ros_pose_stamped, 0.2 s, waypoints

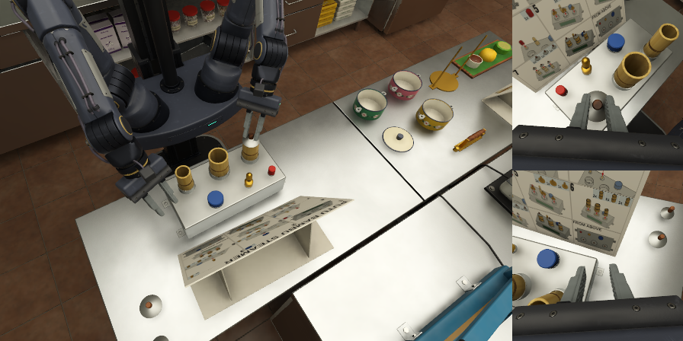R 496 -218 199, 47 17 -87, 34 -94 -1, 34. L 416 74 202, 37 -43 -82, -76 -65 0, 21. Base. Camera 861 -230 918, -41 31 -86, 52 85 6
right_pose: {position: {x: 0.4962, y: -0.2183, z: 0.1987}, orientation: {x: -0.952, y: -0.165, z: -0.253, w: 0.047}}
right_gripper: {position: 0.0342}
left_pose: {position: {x: 0.4156, y: 0.0744, z: 0.2021}, orientation: {x: 0.866, y: -0.401, z: 0.270, w: 0.126}}
left_gripper: {position: 0.0215}
base: {forward: 0.0000, left: 0.0000, turn_left: 0.000}

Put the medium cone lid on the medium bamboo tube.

right_pose: {position: {x: 0.4963, y: -0.2181, z: 0.1987}, orientation: {x: -0.952, y: -0.165, z: -0.253, w: 0.047}}
left_pose: {position: {x: 0.4156, y: 0.0744, z: 0.2020}, orientation: {x: 0.866, y: -0.401, z: 0.271, w: 0.126}}
left_gripper: {position: 0.0263}
base: {forward: 0.0000, left: 0.0001, turn_left: 0.000}
